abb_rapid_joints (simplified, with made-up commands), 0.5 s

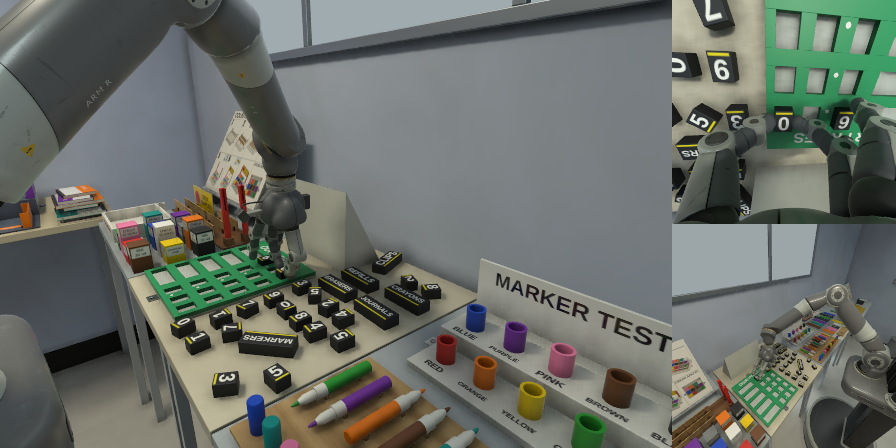R joints 1 42 31 93 -37 57 -61, 614 242 892, 1 9 -100, 12 99 9, 22, tips 0 -24 175, 30 94 176, 0 21 178, -30 95 177. Torso joints 728. Base. Camera 152 -437 1253, 64 70 -32, 73 -68 -3
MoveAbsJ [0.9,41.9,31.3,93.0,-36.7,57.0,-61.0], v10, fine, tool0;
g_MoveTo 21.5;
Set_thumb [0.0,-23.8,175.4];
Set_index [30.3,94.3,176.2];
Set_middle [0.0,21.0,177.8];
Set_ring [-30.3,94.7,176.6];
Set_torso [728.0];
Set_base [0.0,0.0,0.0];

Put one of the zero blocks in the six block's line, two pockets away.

MoveAbsJ [0.9,41.8,31.4,92.9,-36.7,57.2,-61.1], v10, fine, tool0;
g_MoveTo 32.2;
Set_thumb [0.0,-30.1,175.7];
Set_index [30.3,95.2,176.2];
Set_middle [0.0,26.8,178.3];
Set_ring [-30.3,94.6,176.7];
Set_base [-0.1,0.0,0.0];
